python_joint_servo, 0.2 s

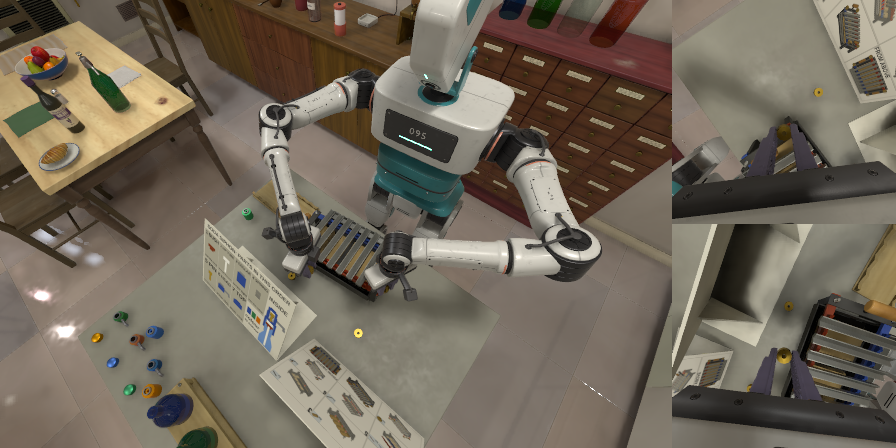R joints 99 18 -106 73 102 -79 -50, 545 -96 177, 0 1 -100, -98 -21 0, 25. L joints 101 31 -106 98 -82 79 130, 464 123 182, 0 0 -100, 90 -44 0, 25. Torso joints 400. Base. Camera 731 186 986, -39 -33 -86, -59 81 -5
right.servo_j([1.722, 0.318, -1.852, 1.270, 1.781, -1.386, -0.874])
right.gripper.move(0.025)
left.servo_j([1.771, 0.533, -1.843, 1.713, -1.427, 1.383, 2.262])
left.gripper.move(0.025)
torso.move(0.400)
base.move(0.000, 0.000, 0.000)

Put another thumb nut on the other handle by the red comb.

right.servo_j([1.735, 0.378, -1.842, 1.333, 1.778, -1.405, -1.021])
right.gripper.move(0.000)
left.servo_j([1.809, 0.476, -1.840, 1.690, -1.378, 1.386, 2.364])
left.gripper.move(0.000)
